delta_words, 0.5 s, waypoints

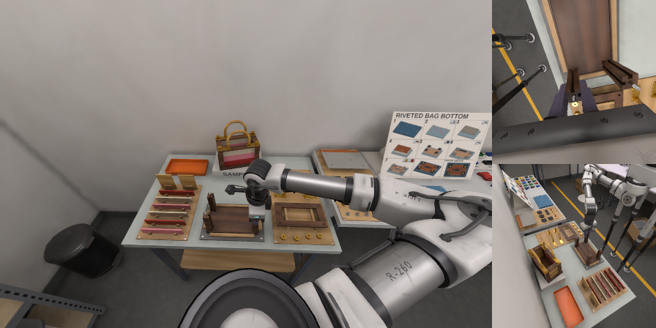R 33 556 300, 0 100 0, 3 0 100, 21. Base. Camera 665, 0 70 72, 100 0 0

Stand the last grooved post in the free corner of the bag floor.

R right 1 down 8 near 1 open 13 B500500500
